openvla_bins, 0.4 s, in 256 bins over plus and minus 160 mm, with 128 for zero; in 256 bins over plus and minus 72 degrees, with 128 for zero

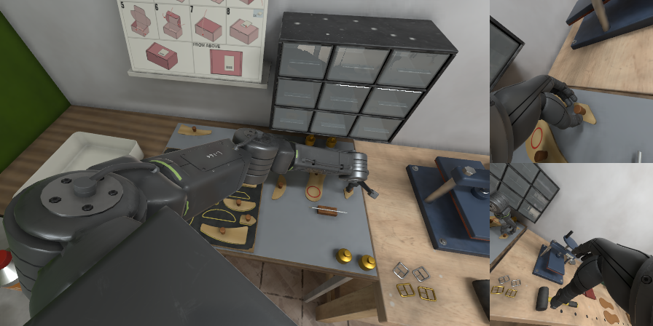R 483 219 234, 15 33 93, 40 -88 25, 81, tips 13 -10 103, 18 89 104, 3 90 105, -11 90 102, -24 88 86. L 361 78 746, -1 62 79, -76 51 -41, 24, tips 12 -21 105, 20 -58 105, 5 -57 105, -8 -33 55, -18 -33 50. Base. Head 40 52. Camera 686, 0 -61 -79

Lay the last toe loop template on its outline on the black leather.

128 128 128 128 128 128 255 128 128 128 128 128 128 128 128 128 128 128 128 128 128 128 129 131 132 128 129 128 38 128 124 128 128 132 128 128 133 128 128 128 128 128 128 128 128 128 128 128 128
